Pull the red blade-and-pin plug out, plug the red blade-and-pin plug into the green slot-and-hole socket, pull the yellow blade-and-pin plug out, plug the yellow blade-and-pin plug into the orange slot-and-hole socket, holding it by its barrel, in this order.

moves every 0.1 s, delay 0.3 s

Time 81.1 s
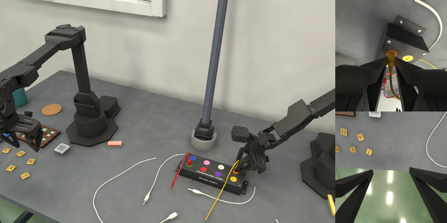C535 R397649402500600502596500473066 L558682416448585504495502400013

L497494498
hold
L498493498
L501489498500499502500
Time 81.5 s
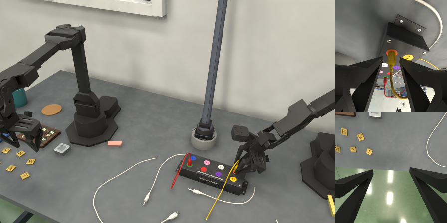C535 R397649402500600502596500473066 L558682416447585505495502400032

L505483497
L510470496
L513459496500499503500
L518447496
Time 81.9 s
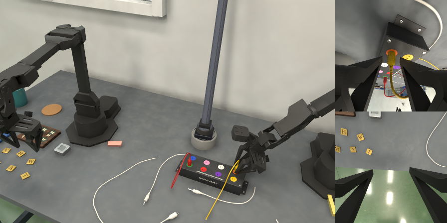C535 R397649402500600502596500473066 L558682416447585505494502400032

L519439497499499503500
L515438496
L510444496
L504457495
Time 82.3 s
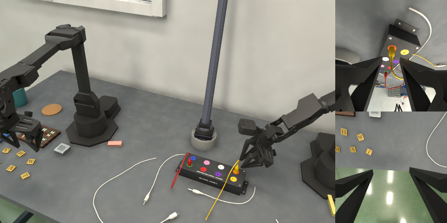C535 R397649402500600502596500473066 L563673415447585505495503400032

L500469496
L497478497
L496484497500499504500
hold
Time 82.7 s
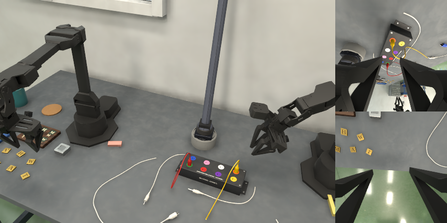C535 R397649402500600502596500473066 L568659415447585504495502400032

hold
hold
hold
hold
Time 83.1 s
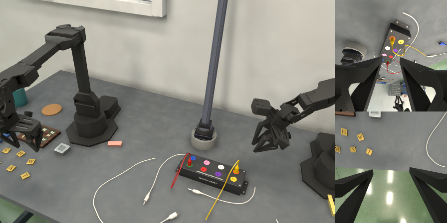C535 R397649402500600502596500473066 L569656414447585504495502400032

hold
hold
hold
hold
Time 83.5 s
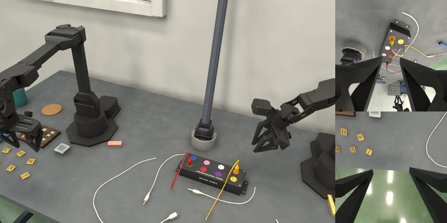C535 R397649402500600502596500473066 L568656414447585504496502400032

hold
hold
hold
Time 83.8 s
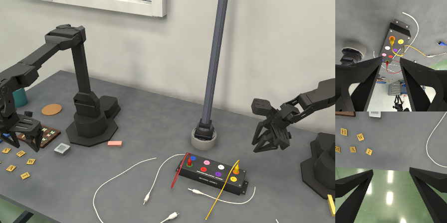C535 R397649402500600502596500473066 L568656414447585504496502400032

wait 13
L496489499
done
